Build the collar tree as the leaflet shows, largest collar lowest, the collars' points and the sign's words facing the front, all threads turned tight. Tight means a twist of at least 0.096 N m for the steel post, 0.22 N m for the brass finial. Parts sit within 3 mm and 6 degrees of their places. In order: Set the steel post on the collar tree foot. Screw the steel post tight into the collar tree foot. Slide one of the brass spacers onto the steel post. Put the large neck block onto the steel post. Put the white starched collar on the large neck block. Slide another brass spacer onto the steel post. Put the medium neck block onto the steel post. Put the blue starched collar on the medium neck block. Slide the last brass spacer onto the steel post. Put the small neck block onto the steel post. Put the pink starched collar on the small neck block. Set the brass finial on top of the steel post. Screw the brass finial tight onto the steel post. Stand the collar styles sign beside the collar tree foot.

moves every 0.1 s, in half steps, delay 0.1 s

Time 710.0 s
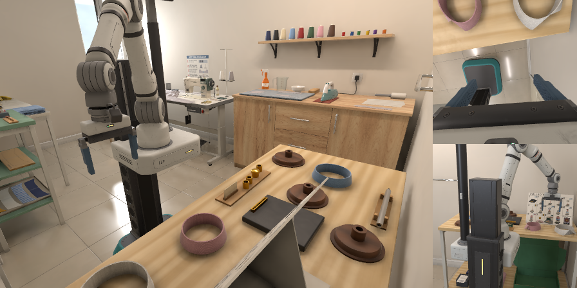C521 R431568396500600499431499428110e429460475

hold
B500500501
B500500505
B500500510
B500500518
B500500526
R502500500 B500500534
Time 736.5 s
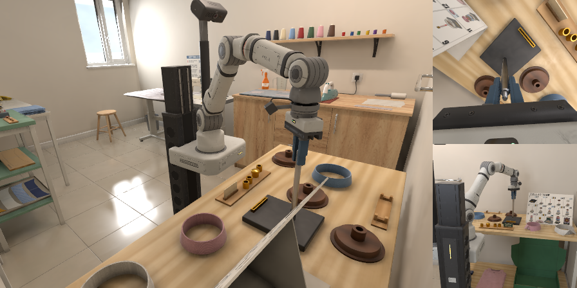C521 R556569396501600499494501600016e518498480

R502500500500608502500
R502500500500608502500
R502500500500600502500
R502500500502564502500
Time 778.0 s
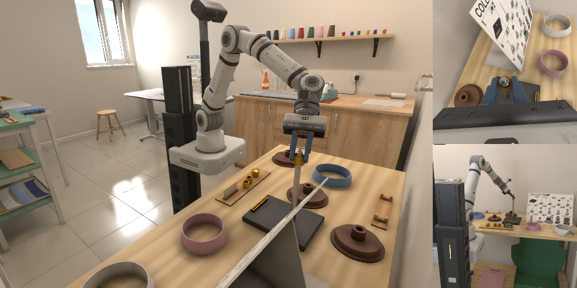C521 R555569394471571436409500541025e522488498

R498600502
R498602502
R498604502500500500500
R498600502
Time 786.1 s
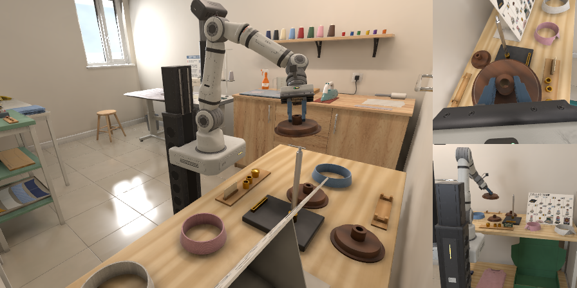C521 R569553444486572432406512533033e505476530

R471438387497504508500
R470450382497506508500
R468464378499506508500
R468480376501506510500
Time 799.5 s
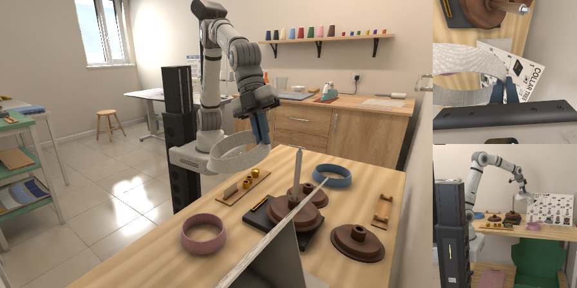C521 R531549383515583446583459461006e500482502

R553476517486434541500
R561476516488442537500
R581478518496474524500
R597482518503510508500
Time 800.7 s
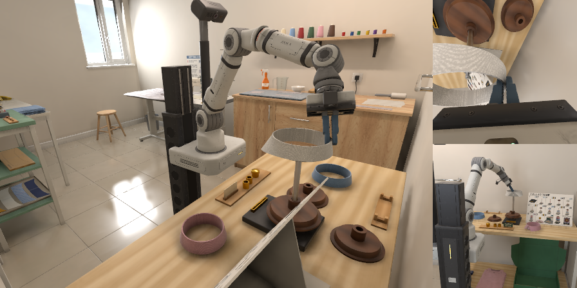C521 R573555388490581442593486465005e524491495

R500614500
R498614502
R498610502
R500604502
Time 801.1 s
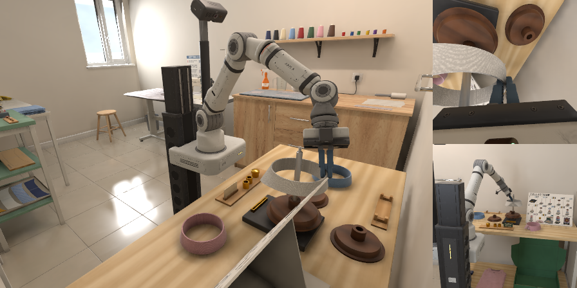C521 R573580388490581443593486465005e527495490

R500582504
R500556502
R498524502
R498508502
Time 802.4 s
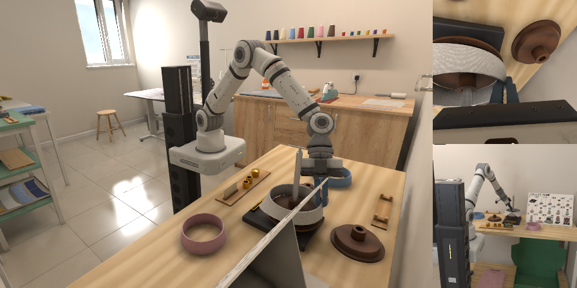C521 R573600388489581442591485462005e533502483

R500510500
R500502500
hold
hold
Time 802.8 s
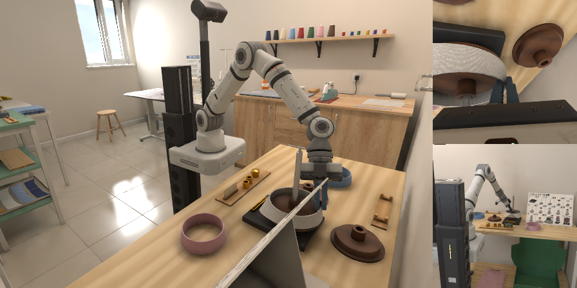C521 R573603388490581442591485462005e534503483

R500500500500500500513
hold
hold
hold
hold
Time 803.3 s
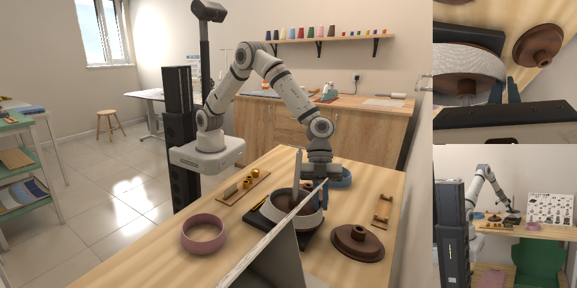C521 R573603388490581442591485462014e534503483

hold
R500488500
R500466500
R499454510
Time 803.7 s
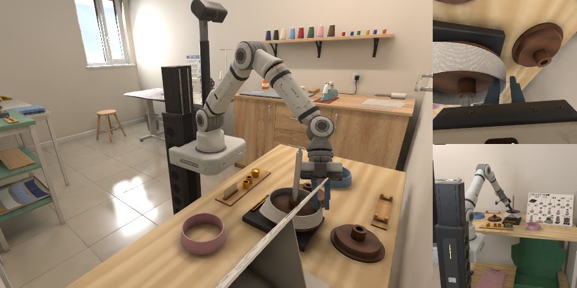C521 R573601388489581442591485462018e533503483

R497460526
R493472554500500500520
R486480583
R477484606
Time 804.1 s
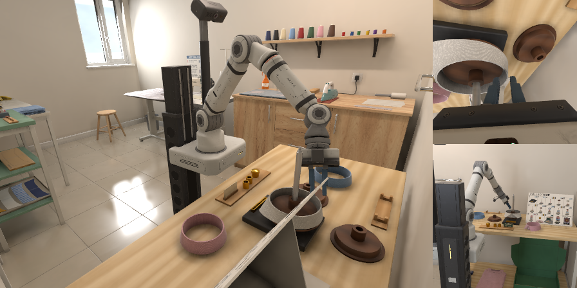C521 R572594396490581442591485463024e530497489

R468492619
R460498615498510496500
R458504602497528486500
R462510581496546476500
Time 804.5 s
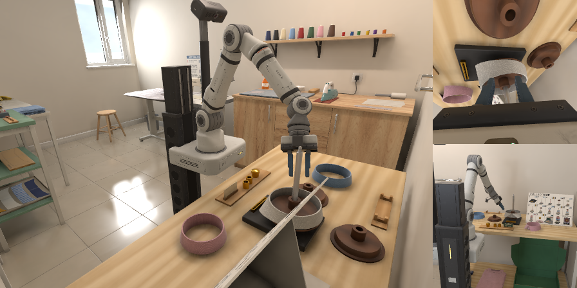C521 R565592420489580442589482458038e524487504

R466512559493558467500
R469510545490566463500
R472508537488570461500
R477508532486568460500
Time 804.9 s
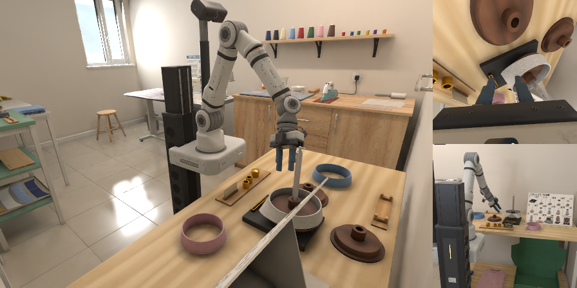C521 R558595432484580442556459428038e520483511

R477510528484568460500
R477510526482568460500
R477508526482568460500
R478508524482566460500
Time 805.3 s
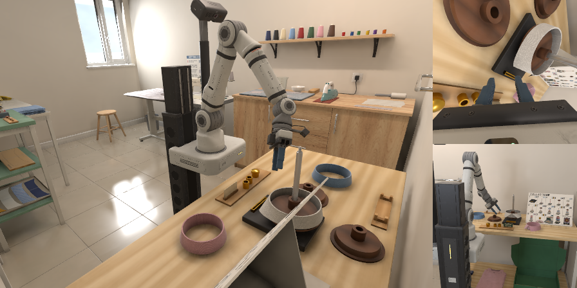C521 R553597438480579442502441419038e519482513

R476510524480566460500
R476510522478566460500
R478510522478566460500
R476510522476566459500
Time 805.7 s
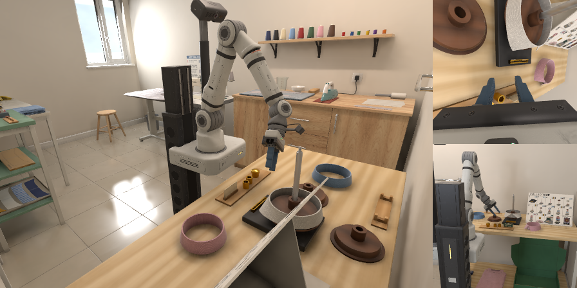C521 R548599443475577441448438441038e519482515

R476512522474564459500
R474512521474564459500
R474512519474564459500
R472514521472564459500
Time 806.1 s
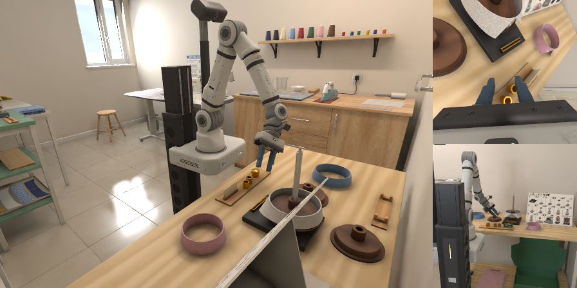C521 R543601448470575441413453485038e519482515

R470516523472562459500
R468516523472562461500
R465516525472560463500
R468518523475550469500
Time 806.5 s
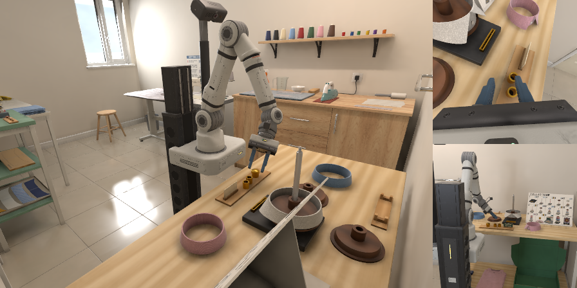C521 R536605452464572441408482534038e521482515

R472514519482536478500
R481508512489522487500
hold
R498502502
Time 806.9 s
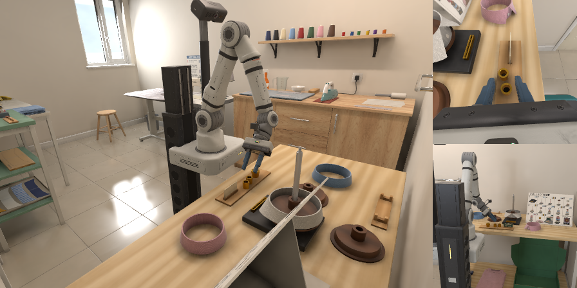C521 R531607456461571441417500555038e522483515

hold
R500500500
R500508500
R500522500
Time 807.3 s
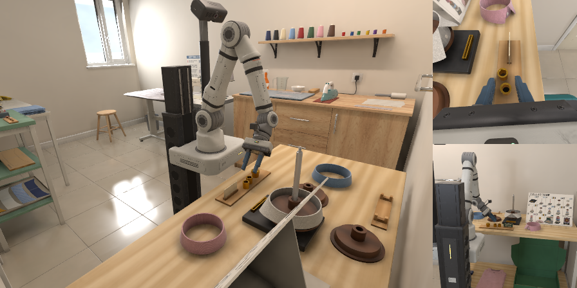C521 R531607456461571441417500555038e522483515

R500534500
R500540500
R498538500
R500530500
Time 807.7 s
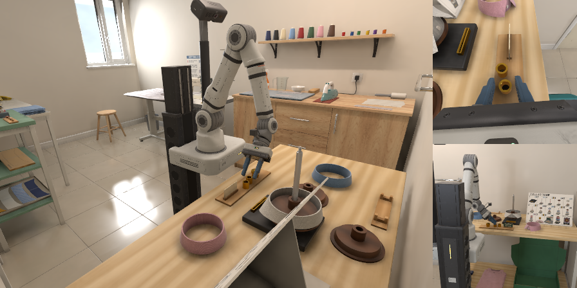C521 R531615456461571441417500555038e528486510

R500518500
R500508500
hold
hold
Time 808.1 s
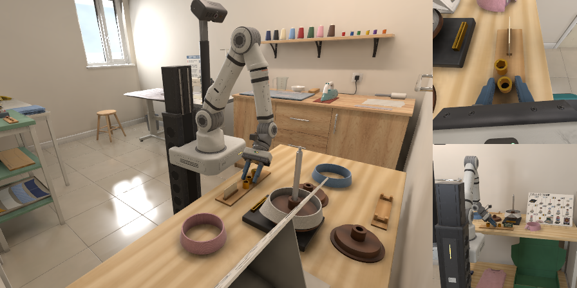C521 R531618456461571441417500555038e532489507

hold
R500500500500502500462
hold
R500500500500500500500
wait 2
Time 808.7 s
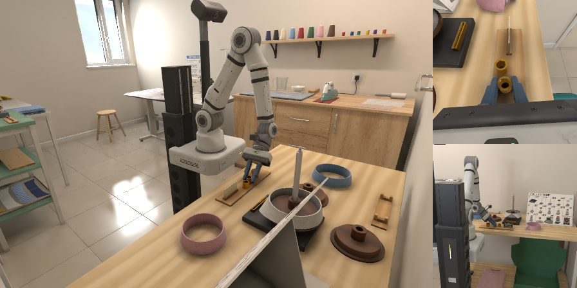C521 R531618456460571441417500556026e532489507

hold
R500486500
R500464498
R505442488496502498500
R513428467490504497500
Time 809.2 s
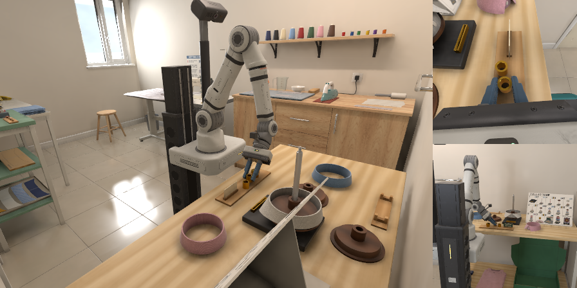C521 R531615455460571441417500556025e529487509

R521416448486506497500
R525406434484510498500
R526398426486512503500
R528396424489514507500
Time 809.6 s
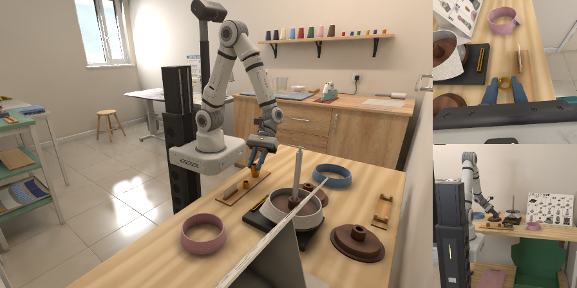C521 R535598446459567437420507559025e519482515

R528396424493516507500
R527396426497516508500
R527398426501516506500
R528402424506518505500
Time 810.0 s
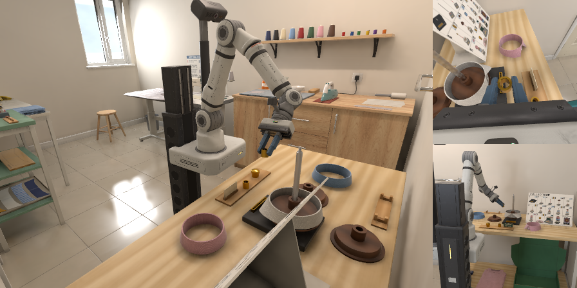C521 R541575430449562440427506568025e517481514

R530408421508518503500
R533414415510516499500
R535426413511514495500
R535442413507510491500
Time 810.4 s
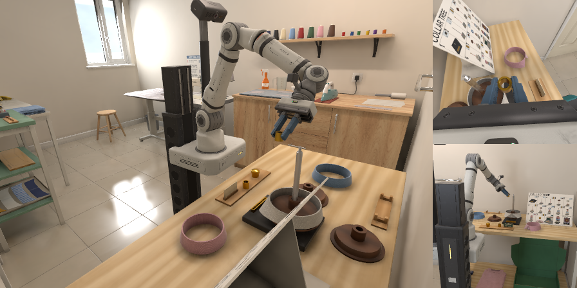C521 R547556414442565451436500577025e522486505

R532464423505506492500
R524484440503504494500
R518506462
R508528479
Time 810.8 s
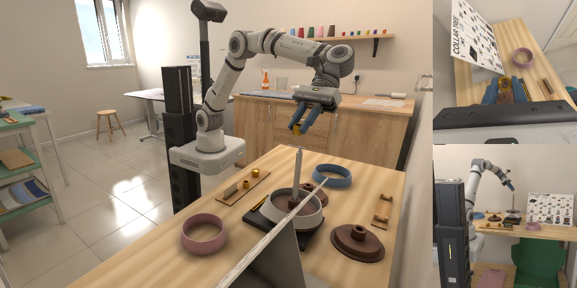C521 R554547398443571458441499581025e529494493

R503532490500500500500
hold
hold
R500498502
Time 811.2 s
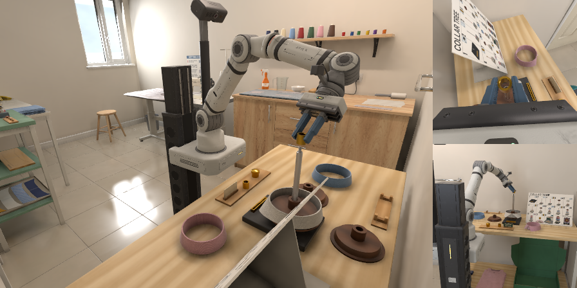C521 R555552395443571459441499581025e531497490

hold
R500506502
R500514504
R500524504
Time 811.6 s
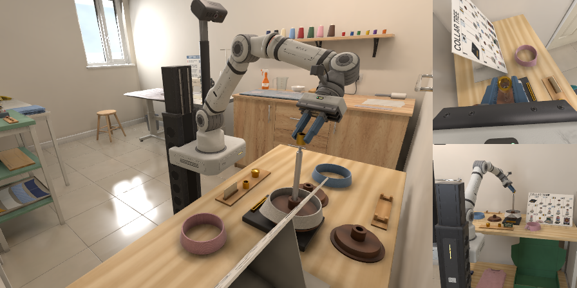C521 R555552395443571459441499581025e531497490

R500530502
R500530500
R500526500
R498532500
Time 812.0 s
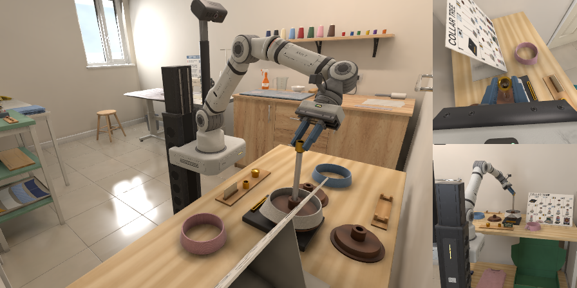C521 R555558395443571459441500581025e531497489

R500544502
R500560500
R500578502
R500590502
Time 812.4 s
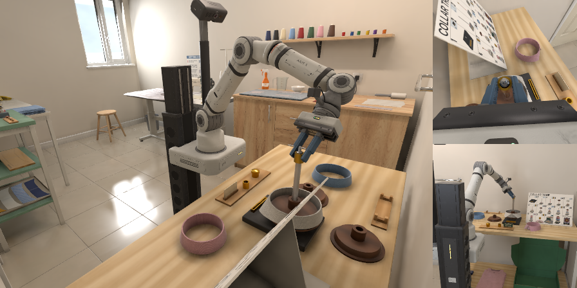C521 R555568395443571459441499581025e533499488

R500594502
R500586502
R498574502
R498556502
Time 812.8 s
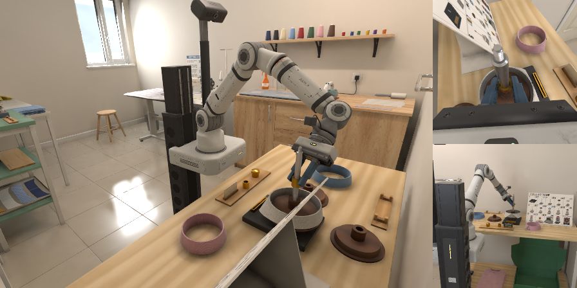C521 R555587395443570458441500581025e536504483

R500536502
R500520502
hold
hold
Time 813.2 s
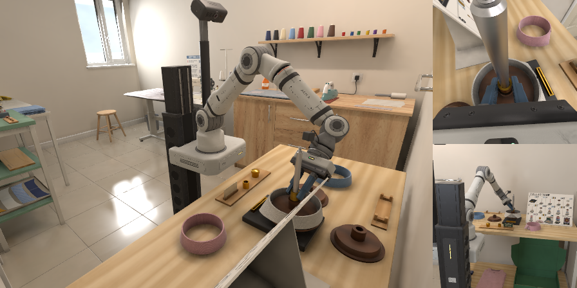C521 R555596395443571458441500581025e538507481

R500500500500500500500
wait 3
R500500500500500500512
hold
hold
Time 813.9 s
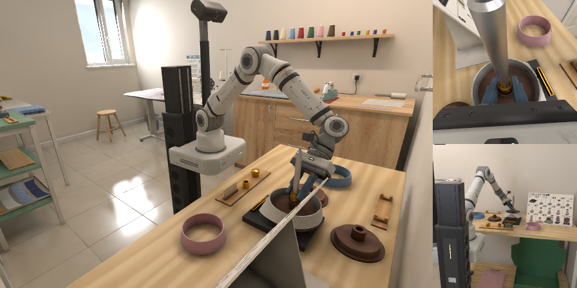C521 R555596395443570458441500581029e538507481

hold
R500496502
R509484509
R524470519
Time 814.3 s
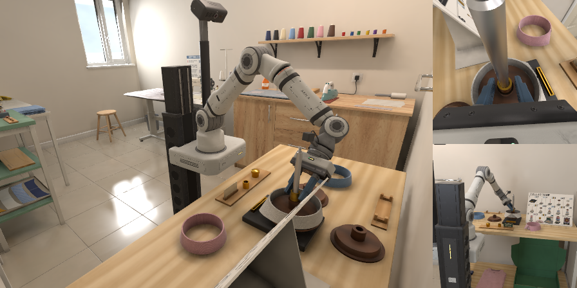C521 R555596395443570458441500581037e538507481

R537458530
R542458540502500500510
R545476553502498500500
R544500565500494500500
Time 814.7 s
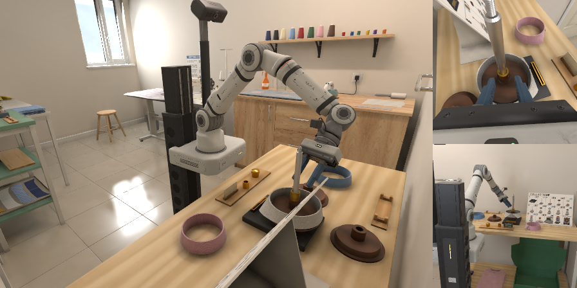C521 R563588402443571458441500581038e540504486

R546522579500490500500
R553534594500486500500
R555544596500484500500
R552552588500484500500
